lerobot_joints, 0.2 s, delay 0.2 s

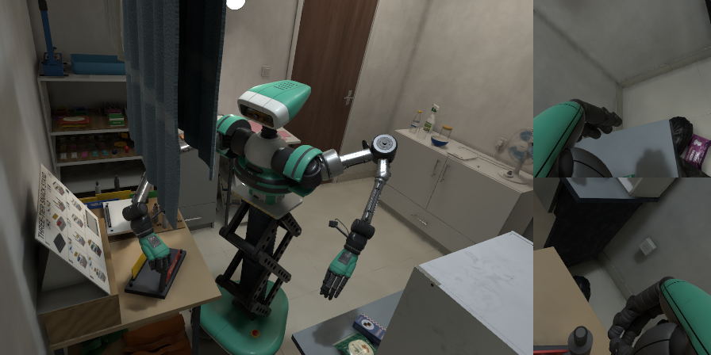R joints 87 16 -99 57 125 -59 -67, 552 16 133, 0 0 -100, -9 100 0, 0, tips 16 45 121, 23 54 123, 6 53 122, -10 40 65, -21 39 59. L joints 61 147 -99 135 114 -20 -32, 171 482 151, -5 0 -100, -100 -1 5, 96, tips 15 12 123, 21 -106 124, 4 -106 125, -13 -107 122, -28 -104 102. Torso joints 312. Base. Camera 1067 786 1014, -71 -52 -47, -64 76 13
{"right_j1.pos": 87.0, "right_j2.pos": 16.1, "right_j3.pos": -98.6, "right_j4.pos": 56.5, "right_j5.pos": 124.9, "right_j6.pos": -59.2, "right_j7.pos": -67.1, "right_grip.pos": 0, "right_thumb_x.pos": 16.4, "right_thumb_y.pos": 44.6, "right_thumb_z.pos": 120.9, "right_index_x.pos": 22.7, "right_index_y.pos": 54.5, "right_index_z.pos": 123.3, "right_middle_x.pos": 6.0, "right_middle_y.pos": 52.9, "right_middle_z.pos": 122.3, "right_ring_x.pos": -10.0, "right_ring_y.pos": 40.1, "right_ring_z.pos": 64.9, "right_little_x.pos": -21.4, "right_little_y.pos": 38.7, "right_little_z.pos": 58.5, "left_j1.pos": 61.1, "left_j2.pos": 146.9, "left_j3.pos": -99.1, "left_j4.pos": 135.5, "left_j5.pos": 113.6, "left_j6.pos": -19.8, "left_j7.pos": -32.3, "left_grip.pos": 100, "left_thumb_x.pos": 15.1, "left_thumb_y.pos": 12.0, "left_thumb_z.pos": 123.1, "left_index_x.pos": 21.1, "left_index_y.pos": -105.7, "left_index_z.pos": 124.2, "left_middle_x.pos": 4.0, "left_middle_y.pos": -106.2, "left_middle_z.pos": 125.3, "left_ring_x.pos": -12.5, "left_ring_y.pos": -106.9, "left_ring_z.pos": 121.6, "left_little_x.pos": -28.1, "left_little_y.pos": -104.4, "left_little_z.pos": 102.2, "t1.pos": 311.9, "forward.pos": 0.0, "left.pos": 0.0, "turn_left.pos": 0.0}

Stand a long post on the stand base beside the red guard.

{"right_j1.pos": 85.8, "right_j2.pos": 15.5, "right_j3.pos": -98.4, "right_j4.pos": 55.4, "right_j5.pos": 124.6, "right_j6.pos": -58.9, "right_j7.pos": -68.0, "right_grip.pos": 8, "right_thumb_x.pos": 15.2, "right_thumb_y.pos": 35.0, "right_thumb_z.pos": 124.8, "right_index_x.pos": 23.9, "right_index_y.pos": 58.2, "right_index_z.pos": 125.9, "right_middle_x.pos": 6.8, "right_middle_y.pos": 58.2, "right_middle_z.pos": 125.5, "right_ring_x.pos": -9.9, "right_ring_y.pos": 40.1, "right_ring_z.pos": 66.3, "right_little_x.pos": -21.3, "right_little_y.pos": 38.8, "right_little_z.pos": 60.1, "left_j1.pos": 61.1, "left_j2.pos": 146.8, "left_j3.pos": -99.1, "left_j4.pos": 135.5, "left_j5.pos": 113.6, "left_j6.pos": -19.8, "left_j7.pos": -32.3, "left_grip.pos": 100, "left_thumb_x.pos": 15.1, "left_thumb_y.pos": 12.0, "left_thumb_z.pos": 123.1, "left_index_x.pos": 21.1, "left_index_y.pos": -105.7, "left_index_z.pos": 124.2, "left_middle_x.pos": 4.0, "left_middle_y.pos": -106.2, "left_middle_z.pos": 125.3, "left_ring_x.pos": -12.5, "left_ring_y.pos": -106.9, "left_ring_z.pos": 121.5, "left_little_x.pos": -28.1, "left_little_y.pos": -104.4, "left_little_z.pos": 102.2, "t1.pos": 311.9, "forward.pos": 0.0, "left.pos": 0.0, "turn_left.pos": 0.0}
